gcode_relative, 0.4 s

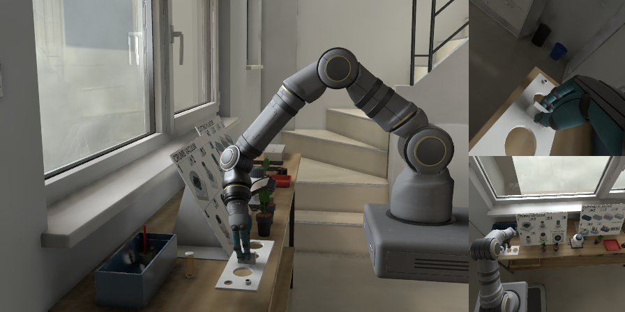R 443 111 75, -17 1 -98, 6 100 0, 5, tips 13 32 105, 18 50 107, 4 50 108. Base. Camera 302 1173 487, 15 -97 -18, -99 -16 0

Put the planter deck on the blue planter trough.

G91 G1 X1.3 Y-9.4 Z53.9 A0.4 B0.0 C-23.7 S0.0
